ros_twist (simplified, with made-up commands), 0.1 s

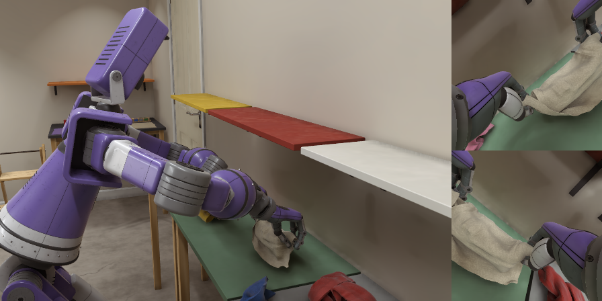R 541 -265 87, 22 0 -97, 97 12 22, 0, tips 17 41 123, 22 56 126, 4 55 125, -13 49 122. L 536 -58 87, 22 0 -98, -96 15 -21, 2, tips 16 -39 123, 21 -57 126, 4 -56 125, -12 -50 122. Base. Camera 17 -1287 605, 31 93 -22, 95 -32 -2

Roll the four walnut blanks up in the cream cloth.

right_twist: {linear: {x: 0.105, y: -0.005, z: 0.003}, angular: {x: -0.01, y: -0.17, z: 0.00}}
right_gripper: {position: 0.000}
right_thumb: {thumb_x: 0.000, thumb_y: 0.000, thumb_z: 0.000}
right_index: {index_x: 0.000, index_y: 0.000, index_z: 0.000}
right_middle: {middle_x: 0.000, middle_y: 0.000, middle_z: 0.000}
right_ring: {ring_x: 0.000, ring_y: 0.000, ring_z: 0.000}
left_twist: {linear: {x: 0.100, y: -0.004, z: 0.000}, angular: {x: -0.03, y: -0.16, z: 0.00}}
left_gripper: {position: 0.000}
left_thumb: {thumb_x: 0.000, thumb_y: 0.000, thumb_z: 0.000}
left_index: {index_x: 0.000, index_y: 0.000, index_z: 0.000}
left_middle: {middle_x: 0.000, middle_y: 0.000, middle_z: 0.000}
left_ring: {ring_x: 0.000, ring_y: 0.000, ring_z: 0.000}
cmd_vel: {linear: {x: 0.000, y: 0.000}, angular: {z: 0.00}}
